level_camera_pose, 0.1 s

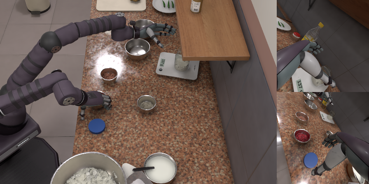R -191 1176 846, 0 100 0, 78 0 62, 98, tips 15 -15 140, 21 99 140, 4 98 141, -13 99 136, -27 102 121. L 154 1120 1263, 86 17 -49, -50 3 -86, 114, tips 15 24 137, 21 -109 141, 4 -109 140, -12 -110 136, -28 -109 119. Camera 1302, 0 78 63, 100 -1 0
R452794461500600500578500562098t500500500i500500500m500500500r500500500l500500500 L538780566586517451450503414114t500500500i500500500m500500500r500500500l500500500

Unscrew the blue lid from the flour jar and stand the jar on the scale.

done
